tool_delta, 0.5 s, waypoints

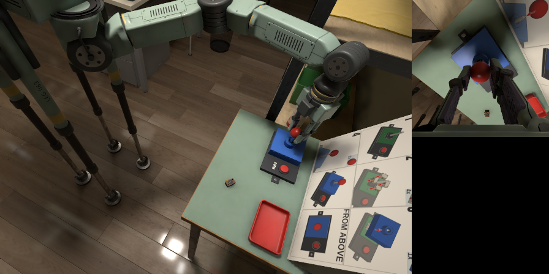R 319 509 410, -1 100 0, 44 0 -90, 33. Base. Camera 617, 7 80 59, 100 -8 0

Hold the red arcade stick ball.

R500501501500501627467 B500500500
